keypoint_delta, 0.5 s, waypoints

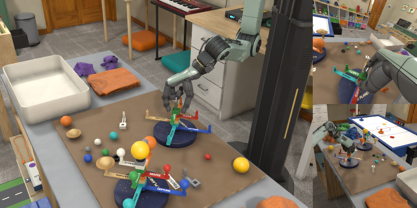R 71 650 1012, -7 96 -27, -97 0 26, 21, tips 19 29 148, 20 84 150, 8 52 82, -13 49 73. Base. Camera 1543, 0 53 85, 100 0 0

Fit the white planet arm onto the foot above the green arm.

R497466537505501499496501499t500499500i500500500m500500507r500500506
